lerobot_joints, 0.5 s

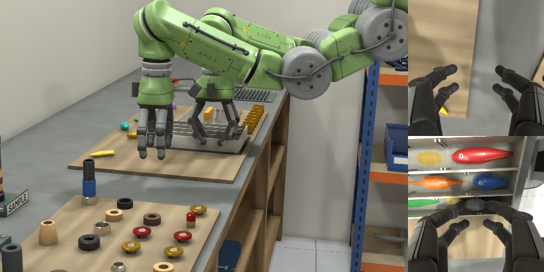R joints -32 -8 57 60 133 135 -11, 441 47 841, -1 7 -100, -99 11 2, 35, tips 18 -26 147, 18 25 147, -18 20 146, -18 -20 146. L joints 5 6 43 65 119 149 24, 544 237 870, 0 0 -100, 0 100 0, 63, tips 18 40 146, 18 -40 146, -18 -39 146, -18 39 146. Torso joints 698. Base. Camera 320 1562 1262, 9 -96 -26, -99 -10 3
{"right_j1.pos": -32.2, "right_j2.pos": -8.1, "right_j3.pos": 56.5, "right_j4.pos": 59.6, "right_j5.pos": 133.1, "right_j6.pos": 135.4, "right_j7.pos": -11.1, "right_grip.pos": 28, "right_thumb_x.pos": 18.3, "right_thumb_y.pos": -25.6, "right_thumb_z.pos": 146.6, "right_index_x.pos": 18.4, "right_index_y.pos": 25.1, "right_index_z.pos": 147.1, "right_middle_x.pos": -18.4, "right_middle_y.pos": 20.3, "right_middle_z.pos": 146.0, "right_ring_x.pos": -18.4, "right_ring_y.pos": -20.2, "right_ring_z.pos": 145.9, "left_j1.pos": 4.8, "left_j2.pos": 5.8, "left_j3.pos": 43.1, "left_j4.pos": 64.5, "left_j5.pos": 119.0, "left_j6.pos": 149.2, "left_j7.pos": 24.0, "left_grip.pos": 50, "left_thumb_x.pos": 18.4, "left_thumb_y.pos": 39.6, "left_thumb_z.pos": 146.4, "left_index_x.pos": 18.4, "left_index_y.pos": -39.6, "left_index_z.pos": 146.2, "left_middle_x.pos": -18.4, "left_middle_y.pos": -39.2, "left_middle_z.pos": 146.3, "left_ring_x.pos": -18.4, "left_ring_y.pos": 39.3, "left_ring_z.pos": 146.2, "t1.pos": 698.3, "forward.pos": 0.0, "left.pos": 0.0, "turn_left.pos": 0.0}

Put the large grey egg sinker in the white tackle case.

{"right_j1.pos": -32.2, "right_j2.pos": -7.9, "right_j3.pos": 54.7, "right_j4.pos": 60.1, "right_j5.pos": 134.5, "right_j6.pos": 133.3, "right_j7.pos": -9.7, "right_grip.pos": 16, "right_thumb_x.pos": 18.3, "right_thumb_y.pos": -23.3, "right_thumb_z.pos": 146.2, "right_index_x.pos": 18.4, "right_index_y.pos": 21.2, "right_index_z.pos": 146.1, "right_middle_x.pos": -18.4, "right_middle_y.pos": 21.3, "right_middle_z.pos": 146.0, "right_ring_x.pos": -18.4, "right_ring_y.pos": -20.7, "right_ring_z.pos": 145.4, "left_j1.pos": 4.8, "left_j2.pos": 5.8, "left_j3.pos": 43.1, "left_j4.pos": 64.6, "left_j5.pos": 119.0, "left_j6.pos": 149.2, "left_j7.pos": 24.0, "left_grip.pos": 50, "left_thumb_x.pos": 18.4, "left_thumb_y.pos": 40.4, "left_thumb_z.pos": 146.2, "left_index_x.pos": 18.4, "left_index_y.pos": -39.9, "left_index_z.pos": 146.1, "left_middle_x.pos": -18.4, "left_middle_y.pos": -39.3, "left_middle_z.pos": 146.3, "left_ring_x.pos": -18.4, "left_ring_y.pos": 39.4, "left_ring_z.pos": 146.1, "t1.pos": 698.4, "forward.pos": 0.0, "left.pos": 0.0, "turn_left.pos": 0.0}
